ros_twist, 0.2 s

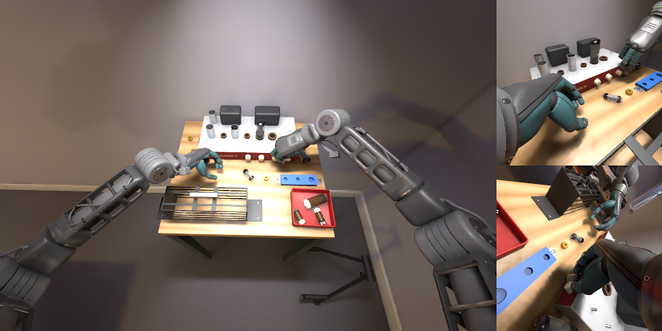R 625 -123 51, 26 -1 -96, -18 98 -6, 18, tips 15 28 125, 24 60 125, 6 62 125, -10 40 67. L 563 117 49, -11 -48 -87, -97 24 -1, 29, tips 14 -25 124, 24 -69 125, 7 -68 125, -10 -40 66. Head 1 59. Camera 228 1 649, 51 1 -86, 2 -100 0

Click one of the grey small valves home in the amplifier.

right_twist: {linear: {x: 0.000, y: 0.000, z: 0.000}, angular: {x: 0.00, y: 0.00, z: 0.00}}
right_gripper: {position: 0.001}
right_thumb: {thumb_x: 0.000, thumb_y: 0.024, thumb_z: -0.014}
right_index: {index_x: -0.005, index_y: -0.017, index_z: -0.004}
right_middle: {middle_x: 0.000, middle_y: -0.004, middle_z: -0.007}
right_ring: {ring_x: 0.000, ring_y: 0.000, ring_z: -0.016}
left_twist: {linear: {x: 0.000, y: 0.000, z: 0.000}, angular: {x: 0.00, y: 0.00, z: 0.00}}
left_gripper: {position: 0.029}
left_thumb: {thumb_x: 0.000, thumb_y: 0.000, thumb_z: 0.000}
left_index: {index_x: 0.000, index_y: 0.000, index_z: 0.000}
left_middle: {middle_x: 0.000, middle_y: 0.000, middle_z: 0.000}
left_ring: {ring_x: 0.000, ring_y: 0.000, ring_z: 0.000}
head: {pan: 0.00, tilt: 0.00}
